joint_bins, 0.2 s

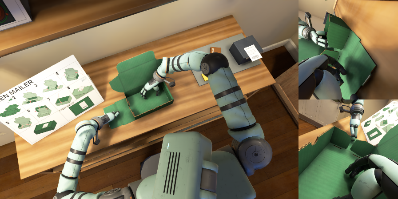R joints 115 26 -144 77 19 52 69, 480 -26 837, -33 7 -94, 11 99 3, 53, tips 13 7 104, 18 72 105, 3 72 105. L joints 19 53 -18 117 87 -64 -34, 454 210 821, 39 -2 -92, -18 98 -10, 28, tips 12 -11 90, 13 -67 91, 5 -36 63. Torso joints 214. Base. Camera 132 82 1826, 32 -9 -94, -34 -94 -3

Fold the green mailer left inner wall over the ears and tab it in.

128 128 128 128 128 128 128 190 128 128 128 128 128 128 128 128 128 130 126 126 128 126 128 130 91 128 128 128 128 128 128 128 128 128 128 128 128 128
